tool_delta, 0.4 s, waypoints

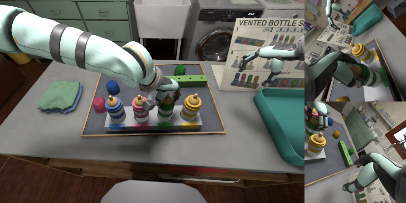R 305 278 298, 0 100 0, -52 0 85, 63, tips 12 2 104, 18 77 105, 3 77 105. L 46 352 256, 0 100 0, -89 0 -46, 43, tips 13 -10 104, 18 -66 105, 3 -67 105. Base. Head 3 45. Camera 492, -1 81 59, 100 1 0

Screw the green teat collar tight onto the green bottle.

R500500500500500501499t499500500i500500500m500501500 L503499516499500509485t503468492i499521495m501511498 B500500500
